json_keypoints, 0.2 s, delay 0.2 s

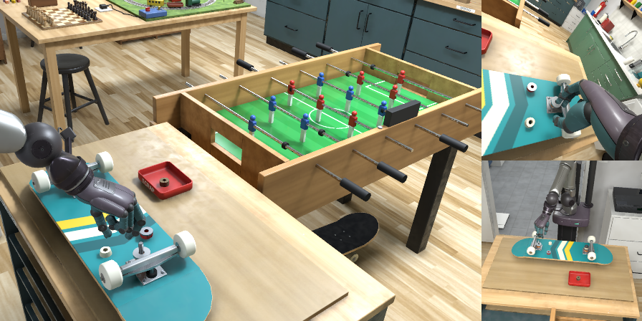R 464 -111 136, 2 1 -100, 89 -45 1, 24, tips 15 27 124, 24 66 125, 7 67 125, -10 40 66, -21 39 60. Camera 196 -854 774, 51 69 -52, 82 -57 6
{"arm": {"points": [462.4, -112.1, 255.7, 444.6, -101.0, 135.5, 484.0, -121.0, 136.0], "thumb": [14.8, 27.2, 124.4], "index": [24.1, 66.0, 125.3], "middle": [6.7, 66.8, 125.2], "ring": [-9.7, 40.3, 65.9], "little": [-20.9, 38.9, 59.6]}}

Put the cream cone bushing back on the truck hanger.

{"arm": {"points": [453.0, -87.3, 247.0, 431.7, -86.2, 126.8, 476.3, -86.6, 127.2], "thumb": [14.6, 26.8, 124.4], "index": [24.1, 65.9, 125.3], "middle": [6.7, 66.6, 125.1], "ring": [-9.7, 40.3, 65.3], "little": [-20.6, 38.9, 59.7]}}
